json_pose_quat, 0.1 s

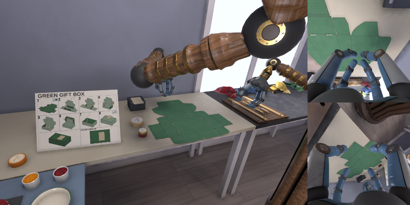R 509 -279 166, 0 50 -87, 0 87 50, 100, tips 0 -60 179, 60 0 179, 0 60 179, -60 0 179. L 785 176 165, 0 -26 -97, 71 68 -18, 22, tips 0 21 179, 21 0 179, 0 -21 179, -21 0 179. Base. Camera -239 662 632, 84 -32 -44, -34 -94 4
{"right": {"position": [0.509, -0.279, 0.166], "rotation": [0.001, -0.001, -0.966, -0.258], "gripper": 0.100, "thumb": [0.000, -0.060, 0.179], "index": [0.060, 0.000, 0.179], "middle": [0.000, 0.060, 0.179], "ring": [-0.060, 0.000, 0.179]}, "left": {"position": [0.785, 0.176, 0.165], "rotation": [0.050, 0.379, 0.916, -0.120], "gripper": 0.022, "thumb": [0.000, 0.021, 0.179], "index": [0.021, 0.000, 0.179], "middle": [0.000, -0.021, 0.179], "ring": [-0.021, 0.000, 0.179]}, "base": [0.000, 0.000, 0.000]}

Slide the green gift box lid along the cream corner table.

{"right": {"position": [0.509, -0.278, 0.153]}, "left": {"position": [0.785, 0.176, 0.152], "rotation": [0.051, 0.379, 0.916, -0.120], "gripper": 0.021, "index": [0.021, 0.000, 0.178], "ring": [-0.021, 0.000, 0.178]}}
